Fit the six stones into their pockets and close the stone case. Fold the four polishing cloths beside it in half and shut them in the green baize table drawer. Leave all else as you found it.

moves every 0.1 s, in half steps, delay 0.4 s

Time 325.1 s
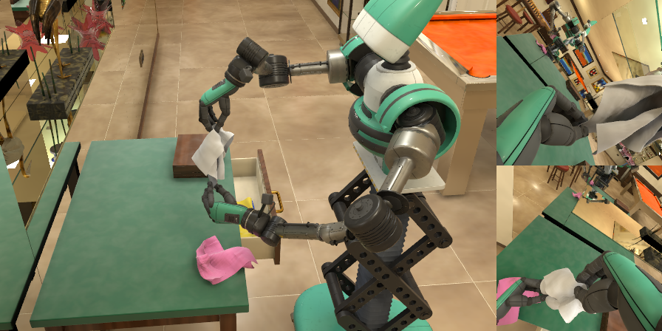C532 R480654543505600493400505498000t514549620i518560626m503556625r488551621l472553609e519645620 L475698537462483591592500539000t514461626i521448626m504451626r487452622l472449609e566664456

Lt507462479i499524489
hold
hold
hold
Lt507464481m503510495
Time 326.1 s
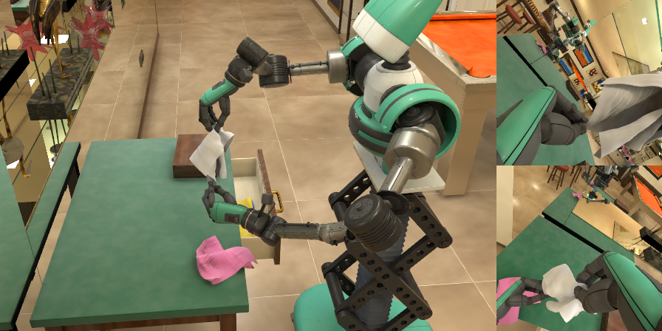C532 R480654543505600493400505498000t514549620i518560626m503556625r488551621l472553609e519645620 L475698537462483591592500539000t513455624i522450626m502452625r487453622l472451609e566664456

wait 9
Le508510500
Le520524500
L500500500e528534500
Le528536503
Le528536503
Le528534506
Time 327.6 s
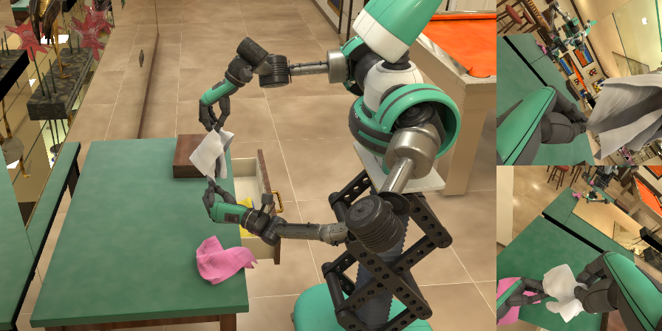C532 R480654543505600493400505498000t514549620i518560626m503556625r488551621l472553609e519645620 L475697537462483591592500539000t513455624i522450626m502453625r487453622l472451609e568666456

Le527536507
Le527534510
L500500500e525532508
R500500506e499496510 L501494499496502499500e518514501
R499504513e499494521 L504492499490506496500
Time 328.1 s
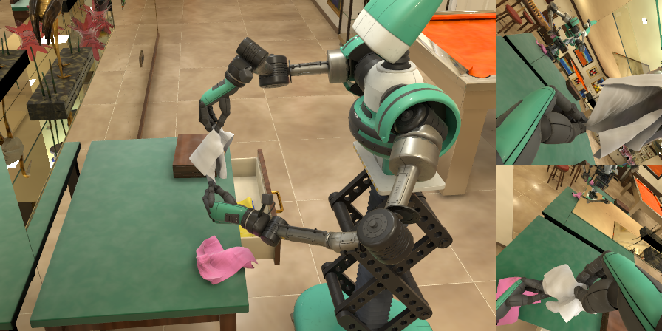C532 R480654543505600493400505498000t514549620i518560626m503556625r488551621l472553609e519645620 L475697537462483591592500539000t513455624i522450626m502453625r487453622l472451609e575675457

R497504523499498501500e499492535 L504484499483508494500
R499508530499496501500e500500540 L506480497477510492500
R500512537497496500500 L506476497473512490500
R499512538499496499500 L507474499470512490500
R499512538499496499500 L508474500469514492500
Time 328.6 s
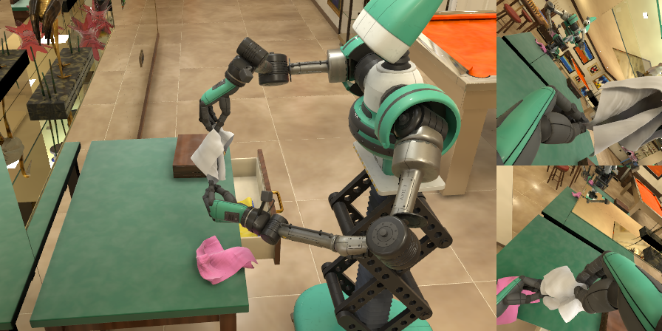C532 R480655545505600493400505497000t514549620i518560626m503556625r488551621l472553609e519644624 L476696537464490593593501536000t513454624i522450626m502453625r487453622l472451609e579677456

R499512538499496499500 L510472504469516492500e520506497
R499512538497496500500 L508466503469514492500e521524507
R499512538497496500500 L509464506467512493500
R500512540499496501500 L504458507466510495500
R499514538499496499500 L504458510466512495500
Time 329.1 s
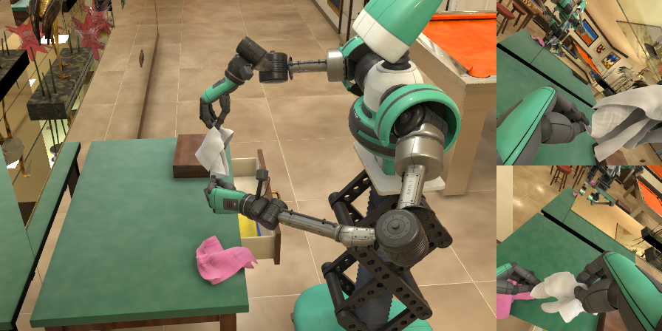C532 R479658555506599491400505494000t514549620i518560626m503556625r488551621l472553609e520648635 L478691537475517595597501525000t513453624i522449626m502452626r487453622l472451609e582671452

R499516538497496500500 L506458511467512496500
R500518537497496500500 L506458511467512496500
R502522535497496500500 L507458513467512496500
R503522534496496499500 L507458513467514496500
R503522534496498499500 L506460514466512497500
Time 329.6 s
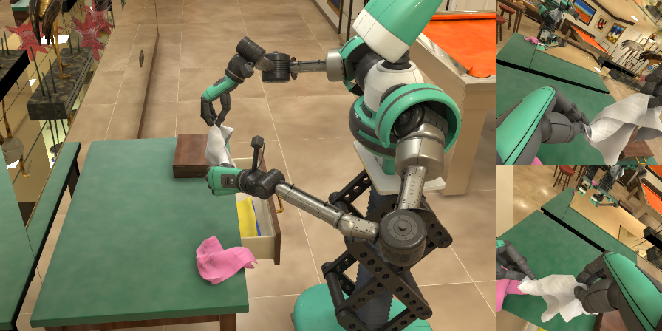C532 R479662563506599490401505490000t514549620i518560626m503556625r488551621l472553609e523651643 L479683538486543589599501516000t513453624i523449626m502452626r487453622l472451609e581671452

R502522533496498499500 L504458518466510497500
R502524533496496499500 L506458523465510499500
R503524531496496499500 L507460527465510499500
R507526530496496499500 L506460528466508500500
R507528527497496500500r500499500 L506460528466508500500
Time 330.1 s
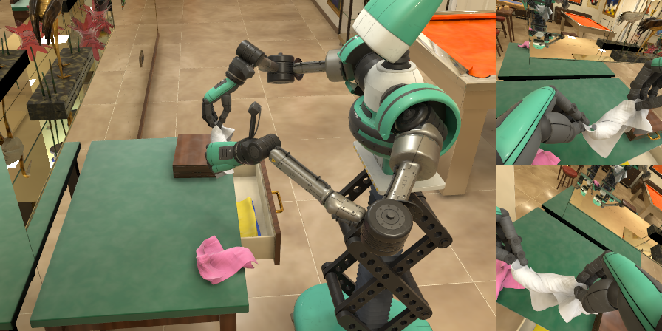C532 R480668573507599486401505487000t514549620i518560626m503556625r488551621l472553609e528657655 L481672541496569572600501505000t513453624i523449626m502452626r487453622l472451609e570664454

R509530523496496501500 L506460528465508502500
R510530521 L506462528466508500500
R511526517496498499500 L504466524472506500500
R509520511 L504474518477504500500
R506514506497498500500 L503482511484504501500
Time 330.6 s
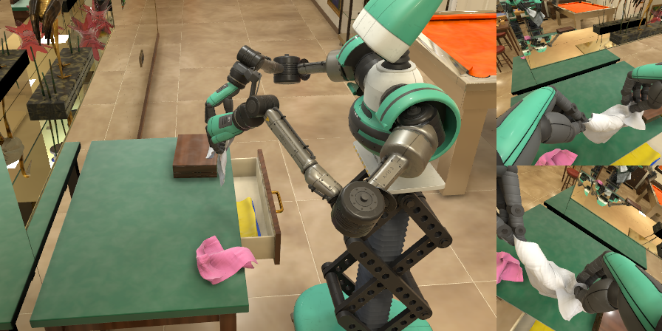C532 R481675580508598483402505483000t514549620i518560626m503556625r488551621l472553609e535661664 L483663547501588548600500497000t513452623i523449626m502452626r487453622l472451609e555657462

R504510504 L503488506490502501500
R501504501500498500500
R500500500
hold
hold
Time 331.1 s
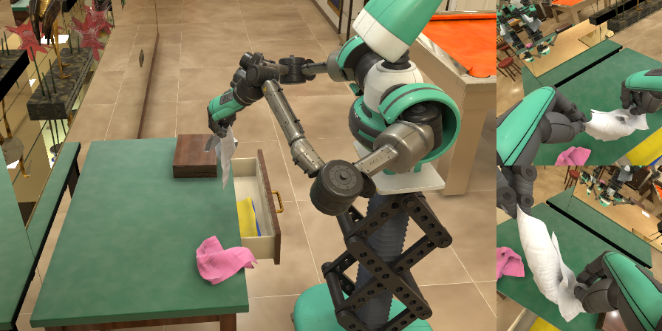C532 R483680583508598480402505481000t513549620i518560626m503556625r488550621l472553609e539664668 L484657551502595531600500493000t513452623i523449626m502452626r487453622l472451609e547650468

hold
hold
hold
hold
hold
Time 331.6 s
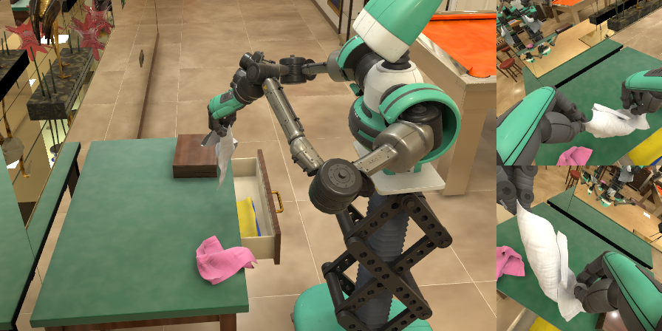C532 R483680583509598481402505480000t513549620i518560626m503556625r488550621l472553609e539664668 L484657551502595531600500493000t513452623i523449626m502452626r487453622l472451609e547650469

hold
hold
hold
hold
hold
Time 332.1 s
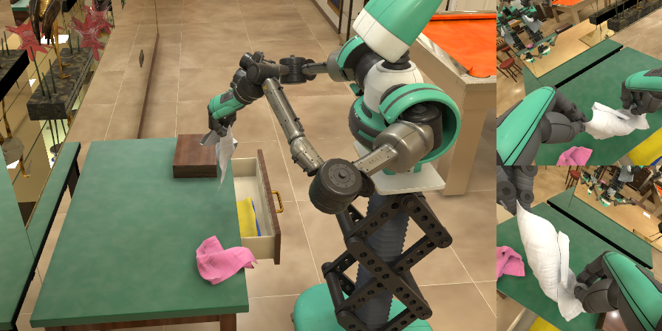C532 R483680583509598481402505480000t513549620i518560626m503556625r488550621l472553609e539664668 L484657551502595531600500493000t513452623i523449626m502452626r487453622l472451609e547650469

hold
hold
hold
hold
hold
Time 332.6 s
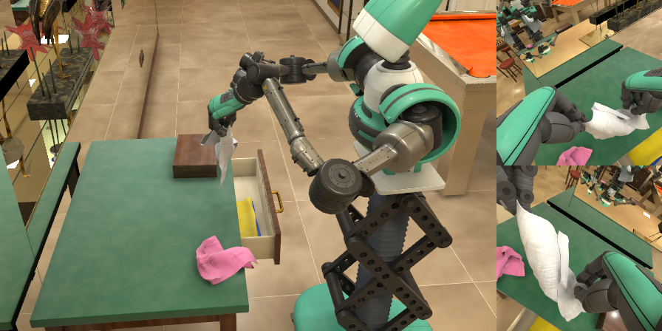C532 R483680583509598481402505480000t513549620i518560626m503556625r488550621l472553609e539664668 L484657551502595531600500493000t513452623i523449626m502452626r487453622l472451609e547650469

hold
hold
Rt505516492i502481493m501493497r500502500l500501500
R503498503t503497500i502494497m501501499r500508500l500506500
R504494507t501488504i502497499m501501500l500505500
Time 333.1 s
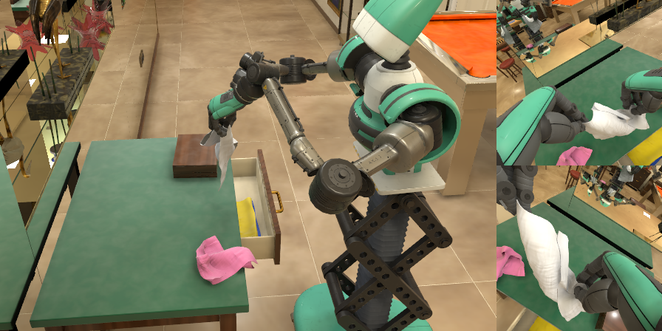C532 R483680583509598481402505480000t513549620i518560626m503556625r488550621l472553609e539664668 L484657551502595531600500493000t513452623i523449626m502452626r487453622l472451609e547650469

R506488514t500480504i500505499m501507500r500508500l500511500
R506484523t500484504i500503500m500504501l500505500
R507486535t500488501i500508500m500507500r500508500l500507500
R510494547t500498500i500502500m500502500r500504500l501502500
R512504542501500499500t500495500i500506500m500506500r500507500l501507500
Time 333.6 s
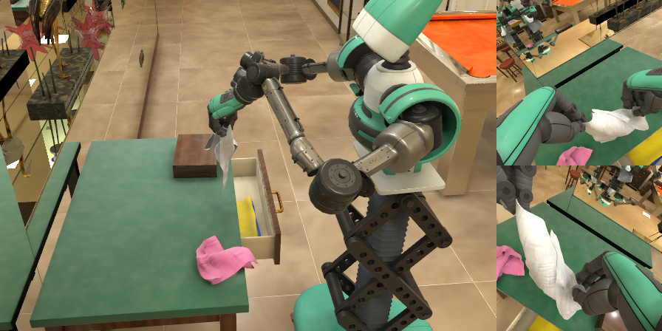C532 R484679584509598480402505480005t515538623i521558625m504559625r488558621l472560609e540663670 L484657551502595531600500493000t513452623i523449626m502452626r487453622l472451609e547650469

R514516534t500499500i500502500m500502500r500502500l500503500
R520532539504502499500t500494500i500507500m500507500r500507500l500507500
R529546551507502499500t500499500i500501500m500502500r500502500l500502500
R534556562508504497500t500494500i500506500m500506500r500506500l500506500
R537562565508504497500t500498500i500501500m500501500r500501500l500502500
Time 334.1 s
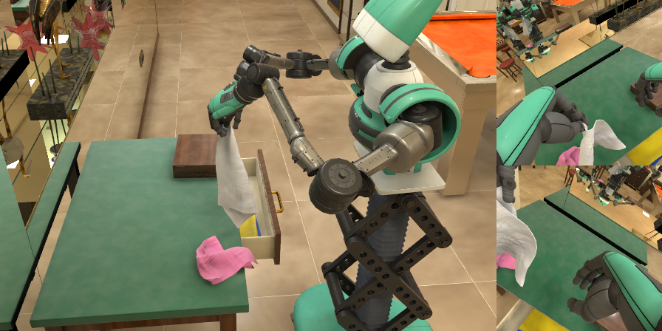C532 R486678593509598481402505481024t515527625i521566625m504566625r488567621l473568610e545661676 L484657551502595531600500493000t513452623i523449626m502452626r487453622l472451609e547650469

R540570559510504499500t500493500i500507500m500506500r500507500l500507500
R541576549508502500500t500491500i500508500m500509500r500509500l500509500
R543582539507502499500i500508500m500508500r500508500
R544586532506502500500
R544586529506502500500
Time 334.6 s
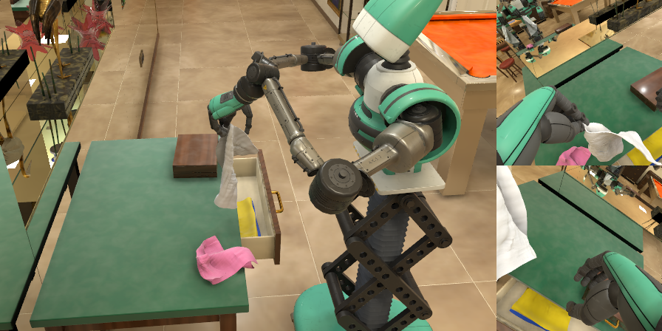C532 R495694609510599487402508484036t515521625i521573625m504572625r488573621l473575610e562657689 L484657551502595531600500493000t513452623i523449626m502452626r487453622l472451609e547650469

R544586529507504501500
R544586529507504501500
R543586528506502500500
R541586527506502500500
R538590527506502500500
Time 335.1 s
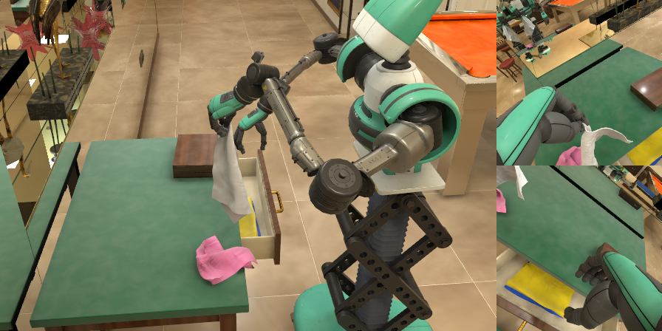C532 R505713617510599492401509486052t515514625i521580625m504580626r488581621l473583610e572652694 L484657551502595531600500493000t513452623i523449626m502452626r487453622l472451609e547650469

R530594521504502501500
R518598513
R510600507
R506598503
R503584500e493550482
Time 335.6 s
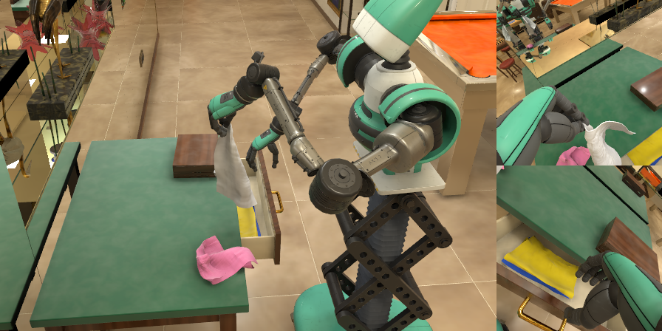C532 R516739625509600497401509489052t515513625i521580625m504580626r488581621l473583610e577653695 L484657551502595531600500493000t513452623i523449626m502452626r487453622l472451609e547650469

R501566499
R497542500
R500526500
R501512501
hold
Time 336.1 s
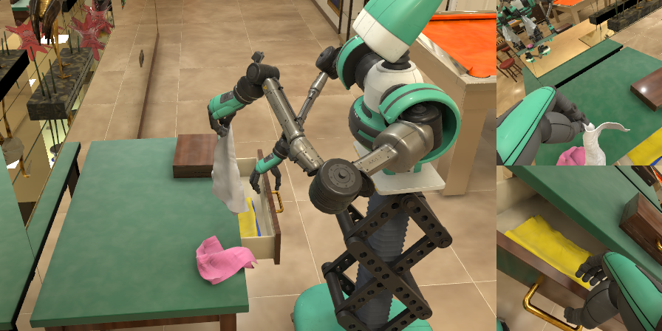C532 R517762626509600497401509490052t515513625i521580625m504580625r488581621l473583610e576666691 L484657551502595531600500493000t513452623i523449626m502452626r487453622l472451609e547650469

hold
hold
hold
hold
R499498499
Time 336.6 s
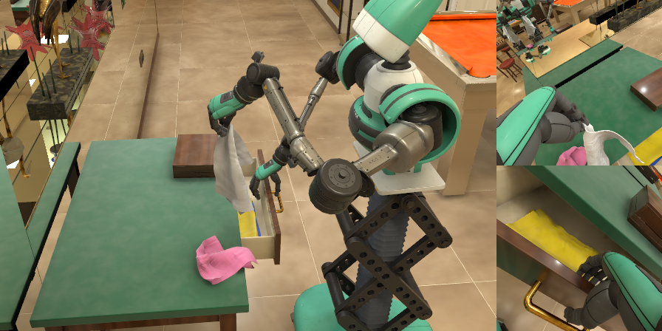C532 R517766626509600497401508490052t515513625i521580625m504580625r488581621l473583610e576669690 L484657551502595531600500493000t513452623i523449626m502452626r487453622l472451609e547650469

hold
hold
hold
hold
R507498501
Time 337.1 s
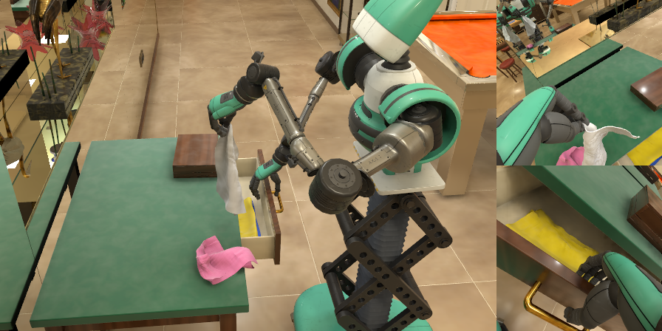C532 R517765626509600497401508490052t515513625i521580625m504580625r488581621l473583610e576669690 L484657551502595531600500493000t513452623i523449626m502452626r487453622l472451609e547650469

R513498501
R516500501
R514500503
R514500503
R513500501
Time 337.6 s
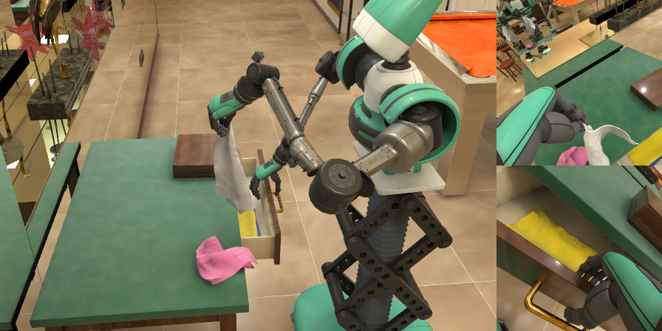C532 R518765626509600497401508490052t515513625i521580625m504580625r488581621l473583610e576669690 L484657551502595531600500493000t513452623i523449626m502452626r487453622l472451609e547650469

R516500501
R524500501i500498500
R533500501m500497499r500498500
R542502503i500494500m500494499
R551502503i499491500m500492499r500494500l500499500
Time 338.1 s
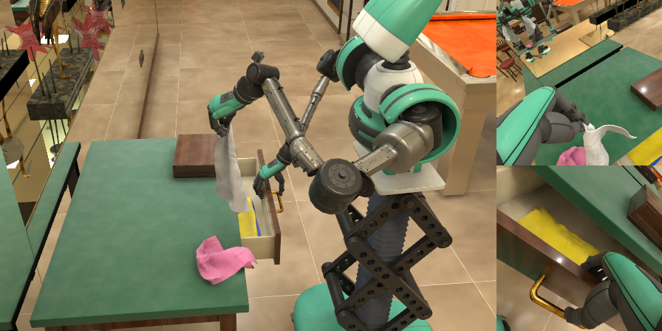C532 R521765626508600497401508490054t515513625i521582625m504582626r487582622l473583610e578667691 L484657551502595531600500493000t513452623i523449626m502452626r487453622l472451609e547650469

R555502504i499490500m500490499r500493500
R555502504i500489500r500492500
R555502504i500488499m501489498r501491499l500498500
R554502505i500488499m501489498
R554502505m501489498r501491499
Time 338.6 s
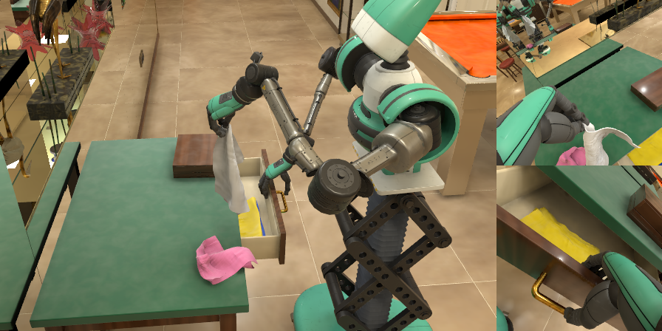C532 R528765627508600497401507489058t515513625i521586625m504586626r487585622l472584609e580664692 L484657551502595531600500493000t513452623i523449626m502452626r487453622l472451609e547650469

R552500504i500489499m500489498r500492499
R548500503i499489499
R545500503i499489499m500490498
R540500503m500490498
R535500501
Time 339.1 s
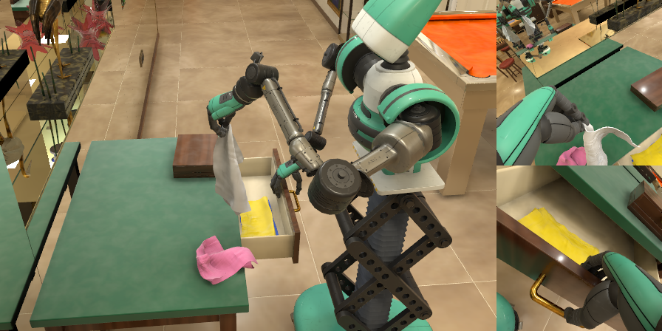C532 R537765628508600498401507489054t515513625i521582625m505582626r488581622l473582609e582662694 L484657551502595531600500493000t513452623i523449626m502452626r487453622l472451609e547650469

R530500501
R524500501
R521500501i500490499r500495500
Rr500496500
Rm500492497
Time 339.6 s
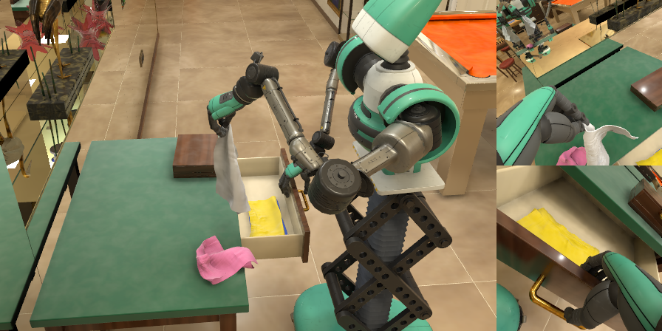C532 R545765629508600498401508489052t515513625i521580625m504580625r487580621l473582609e584660694 L484657551502595531600500493000t513452623i523449626m502452626r487453622l472451609e547650469

hold
Ri499491499r501497499
Rm501492498
hold
Rr500497500
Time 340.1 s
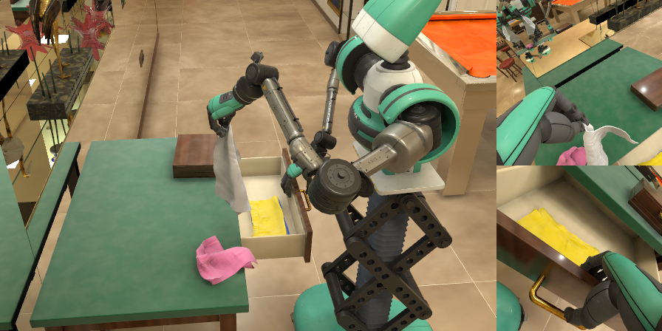C532 R546765629508600498401508489051t515513625i521580625m504580625r487579622l473582609e584659695 L484657551502595531600500493000t513452623i523449626m502452626r487453622l472451609e547650469

Rr500498500
Rm500493499
hold
hold
Ri500492500
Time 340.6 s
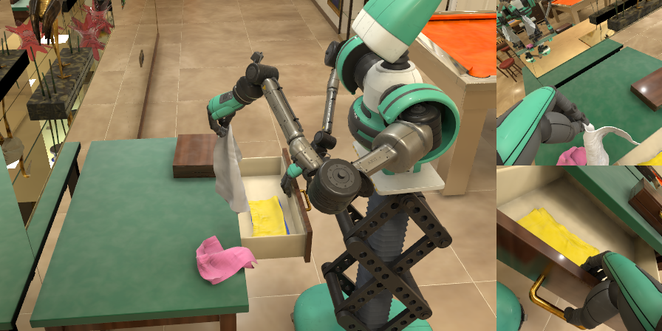C532 R546765629508600498401508489051t515513625i521580625m504580625r488580621l473582609e584659695 L484657551502595531600500493000t513452623i523449626m502452626r487453622l472451609e547650469

Rr500498500
Ri500491499
Ri500491499
hold
Rr500498499
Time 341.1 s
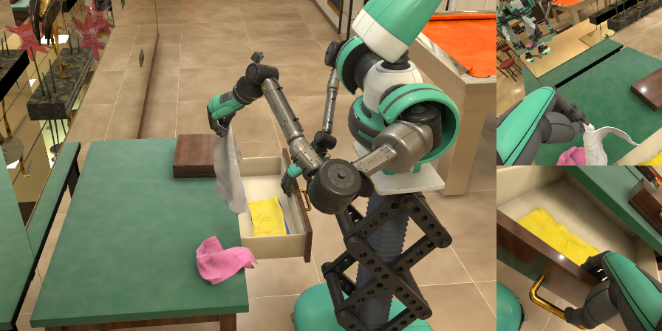C532 R546765629508600498401508490052t515513625i521580626m504580625r488580622l473582609e584659695 L484657551502595531600500493000t513452623i523449626m502452626r487453622l472451609e547650469

hold
hold
Rr500499500
hold
Ri499491499
Ri499491498
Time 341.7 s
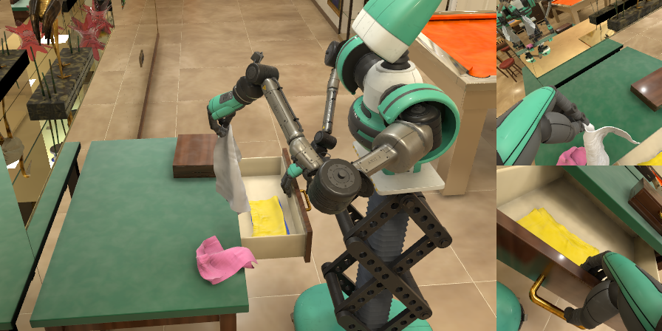C532 R546765629508600498401508490052t515513625i521580626m504580625r488580621l473582609e584659695 L484657551502595531600500493000t513452623i523449626m502452626r487453622l472451609e547650469

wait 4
R503498500
R494494497
R490480499500502494500m500493499r500499501
R490466499500502492500i500494500r500501500
R492452500501500490500i500497500m500498500r500501500
R493444499500498489500i500499501m499500500 L500500500
R493448499500500489500i500503501m500504501 L497500500
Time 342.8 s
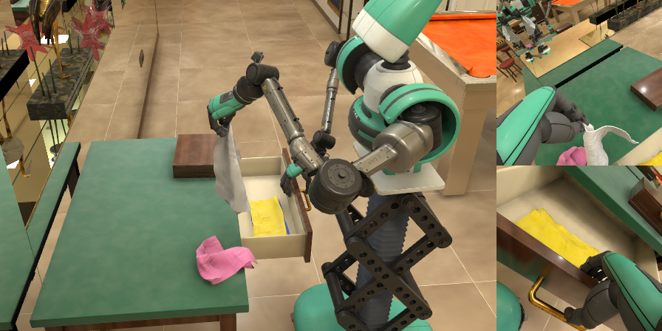C532 R545765629509600498401509490048t515513625i521577624m504577625r488580621l473582609e584659694 L484657551502595531600500493000t513452623i523449626m502452626r487453622l472451609e547650469

R489458497499500490500i500506501m500505501 L493500501
R476454493494502492500i500506500m500505501 L487500501
R460442489487506493500m500502500 L483498500
R446436483483510497500 L479498499
R436438482479512502500t500501500i501500500 L479500499
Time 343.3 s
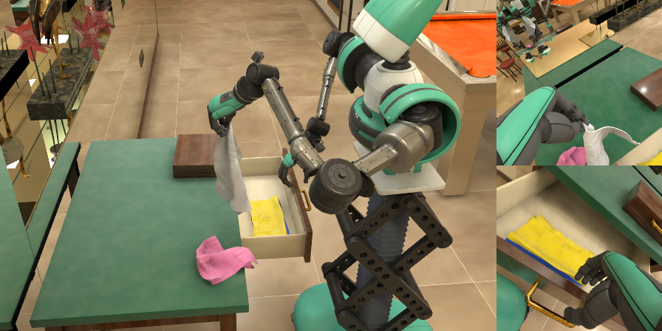C532 R543753628518598498402518490047t515513625i521575625m504577625r488581621l472582609e582650696 L484657551502595531600500493000t513452623i523449626m502452626r487453622l472451609e547650469

R432440481477514506500 L479500499
R431440479476516507500i500499500r500499500l500499500 L479500499
R432440478475516509500 L477498500
R433440479475516509500 L477498500
R439442476475518509500 L479498499
